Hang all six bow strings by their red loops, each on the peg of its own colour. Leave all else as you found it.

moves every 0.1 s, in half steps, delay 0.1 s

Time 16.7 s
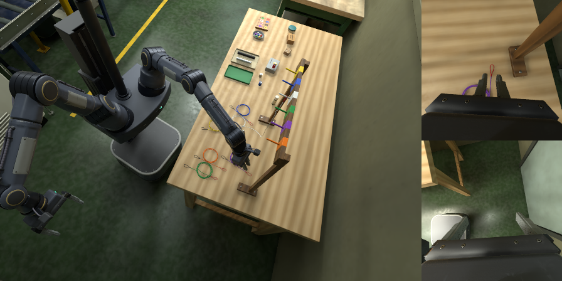C563 R393716270531594485456500410110e384635353 L572756337542587473445501416019e501687413

L499554502
L499548502
L499532502
L499512502
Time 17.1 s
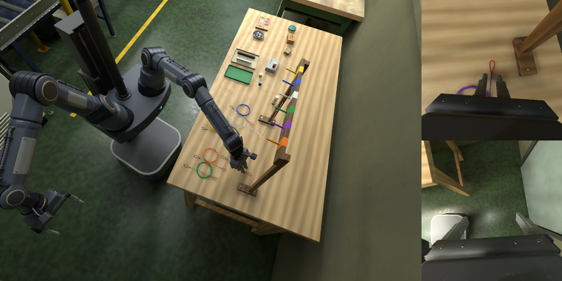C563 R393716270531594485456500410110e384635353 L572766337542587473445500416019e501691412

L498502504
hold
L498500504499500502481
hold
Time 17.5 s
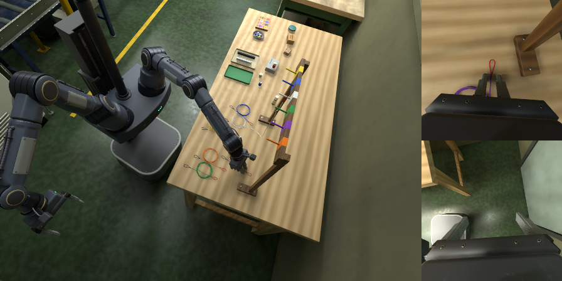C563 R393716270531594485456500410110e384635353 L572767337542586472445500416019e501692412

hold
hold
hold
L498500499
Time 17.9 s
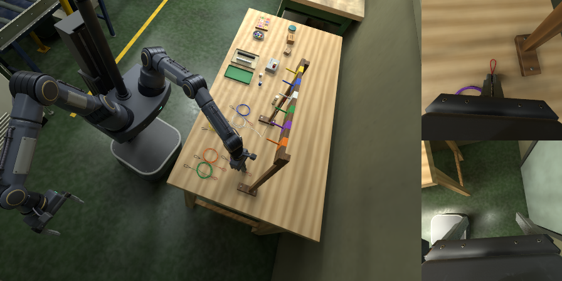C563 R393716270531594485456500410110e384635353 L572767337542587473445500416001e501692412

hold
hold
hold
L493466506498498495500
L485430508494498488500
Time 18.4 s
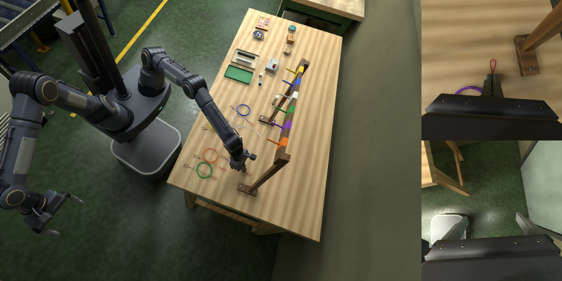C563 R393716270531594485456500410110e384635353 L572767337542587473445500416001e501690412

L480402510488496479500
L477400516486496473500
L476404518484496468500
L478416518485494466500
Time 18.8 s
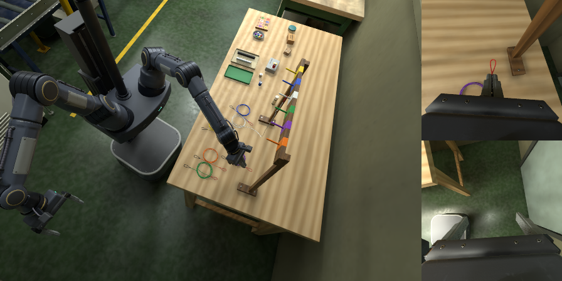C563 R393716270531594485456500410110e384635353 L568747339556576467447501415001e488667414

L479420517483494465500
L479420517482494467500
L480420519484494468500
L481416517483494465500
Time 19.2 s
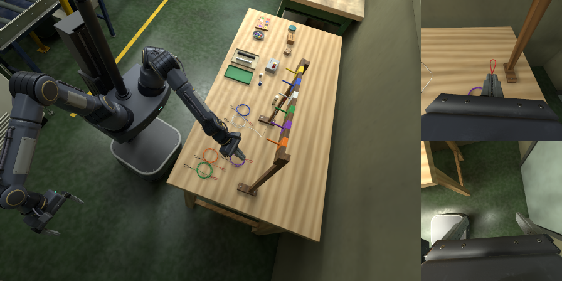C563 R393716270531594485456500410110e384635353 L564733342572558461451503413001e469661409

L483416516483494465500
L486412516483494465500
L491408515483494465500
R501498503 L494406513484494464500
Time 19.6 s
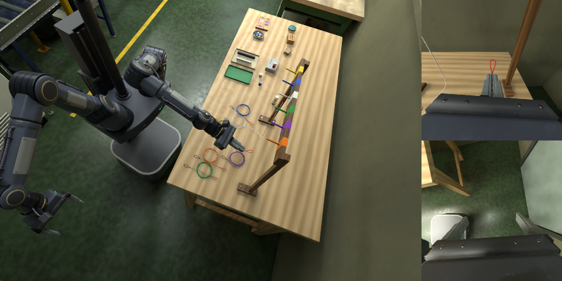C563 R393716270531594485456500410110e384635353 L560712345586530459456503410001e438672398

L497404512484492464500
L499402511481494465500
L505402509483494465500
L509402509483494465500
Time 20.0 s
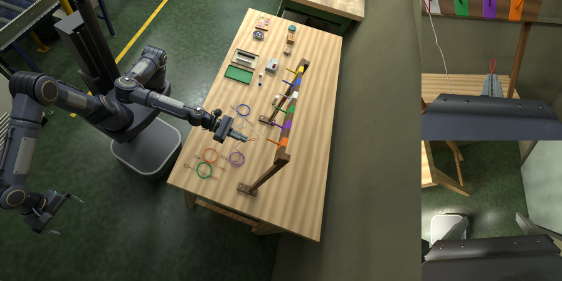C563 R393716270531594485456500410110e384635353 L559691347592501460460502408001e430689393

L514398507483494465500
L517398506483494465500
L515414505487494472500
L514436504491496478500
